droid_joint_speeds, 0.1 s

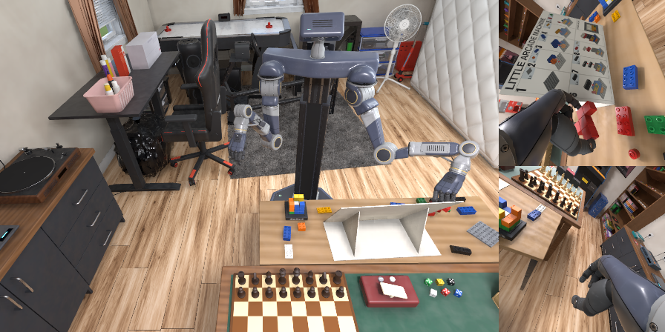R joints -6 12 34 131 11 -108 -23, 379 -281 162, 0 0 -100, 100 0 0, 16, tips 15 25 124, 15 69 125, 7 43 74, -10 40 66, -21 39 60. L joints 51 48 27 64 22 -109 -110, 393 597 110, 18 20 -96, -74 67 0, 41, tips 15 -8 124, 15 -84 125, 6 -45 62, -10 -43 56, -22 -42 51. Torso joints 561. Base. Camera 1384 126 1021, -72 -27 -64, -30 95 -5

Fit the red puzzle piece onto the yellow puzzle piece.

[-0.01, 0.00, -0.01, 0.01, -0.01, -0.01, 0.01, 0.83, 0.000, 0.000, 0.000, 0.000, 0.000, 0.000, 0.000, 0.000, 0.000, 0.000, 0.000, 0.000, 0.000, 0.000, 0.000, 0.12, -0.48, -0.60, 0.67, 0.67, -0.29, 0.29, 0.73, 0.000, 0.000, 0.000, 0.000, 0.000, 0.000, 0.000, 0.000, 0.000, 0.000, 0.000, 0.000, 0.000, 0.000, 0.000, -0.001, 0.000, 0.000, 0.00]
